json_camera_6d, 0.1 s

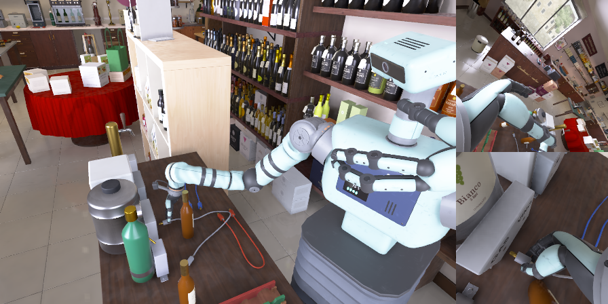R -229 262 1068, -6 98 -18, -25 16 95, 11, tips 13 27 105, 17 52 105, 4 50 105. L 154 -21 290, -49 -41 77, 79 -58 19, 81, tips 13 10 103, 18 -89 104, 3 -89 105. Base. Camera 822, 2 -86 -50
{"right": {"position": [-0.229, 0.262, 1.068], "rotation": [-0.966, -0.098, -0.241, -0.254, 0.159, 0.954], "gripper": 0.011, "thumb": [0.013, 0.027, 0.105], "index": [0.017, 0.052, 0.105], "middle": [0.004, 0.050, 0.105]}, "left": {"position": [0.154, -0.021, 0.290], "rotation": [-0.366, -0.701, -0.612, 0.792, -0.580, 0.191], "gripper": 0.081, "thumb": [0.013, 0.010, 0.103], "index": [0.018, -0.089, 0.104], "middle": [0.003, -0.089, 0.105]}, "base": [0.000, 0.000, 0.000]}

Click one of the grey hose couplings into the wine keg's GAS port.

{"right": {"position": [-0.236, 0.263, 1.066], "rotation": [-0.966, -0.098, -0.241, -0.254, 0.159, 0.954], "gripper": 0.000, "thumb": [0.015, 0.038, 0.101], "index": [0.017, 0.044, 0.102], "middle": [0.004, 0.048, 0.104]}, "left": {"position": [0.154, -0.021, 0.290], "rotation": [-0.366, -0.701, -0.612, 0.792, -0.580, 0.191], "gripper": 0.081, "thumb": [0.013, 0.010, 0.103], "index": [0.018, -0.089, 0.104], "middle": [0.003, -0.089, 0.105]}, "base": [0.000, 0.000, 0.000]}
